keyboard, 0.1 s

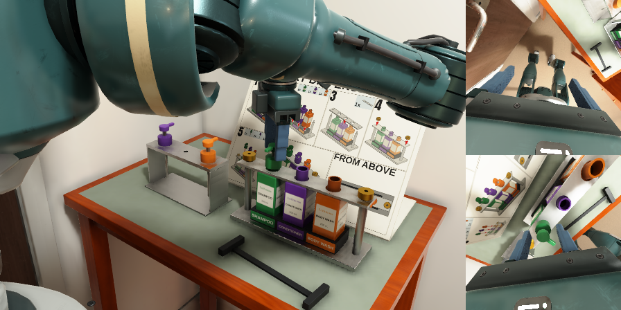R 85 326 738, 0 100 0, 23 0 -97, 50. L -305 121 612, 0 100 0, 99 0 -12, 110. Base. Camera 1257, 0 42 91, 100 -1 0

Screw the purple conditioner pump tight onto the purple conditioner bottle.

R> a6 r14 w4 q3
